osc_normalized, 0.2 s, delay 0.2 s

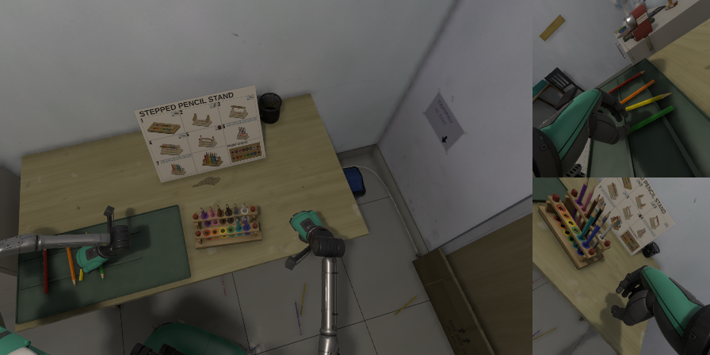R 607 -219 899, 10 -7 -99, 62 78 1, 24, tips 15 27 124, 21 66 125, 4 66 126, -13 67 122, -28 69 110. L 305 380 805, -7 20 -98, 65 -73 -20, 12, tips 15 -34 125, 24 -61 126, 6 -60 125, -10 -40 66, -21 -39 60. Base. Camera 271 -228 1937, 41 16 -90, 37 -93 1

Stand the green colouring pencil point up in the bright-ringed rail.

[0.000, 0.000, 0.000, 0.000, 0.000, 0.000, 0.50, 0.000, 0.000, 0.000, 0.000, 0.000, 0.000, 0.000, 0.000, 0.000, 0.000, 0.000, 0.000, 0.000, 0.000, 0.000, 0.000, 0.001, -0.071, 0.000, 0.000, 0.000, 0.76, 0.000, 0.000, 0.000, 0.000, 0.000, 0.000, 0.000, 0.000, 0.000, 0.000, 0.000, 0.000, 0.000, 0.000, 0.000, 0.000, 0.000, 0.000]
